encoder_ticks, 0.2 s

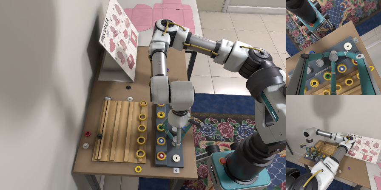R joints 112 34 -87 115 -78 91 -117, 437 -18 51, -6 6 -100, 94 33 -4, 27, tips 0 -19 199, 17 10 199, -18 10 199. Torso joints 163. Camera 651 394 907, -10 -61 -79, -99 14 2
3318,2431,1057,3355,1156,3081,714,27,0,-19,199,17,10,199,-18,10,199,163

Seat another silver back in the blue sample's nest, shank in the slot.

3318,2405,1061,3363,1128,3105,448,12,0,-12,197,6,3,195,-7,4,196,164
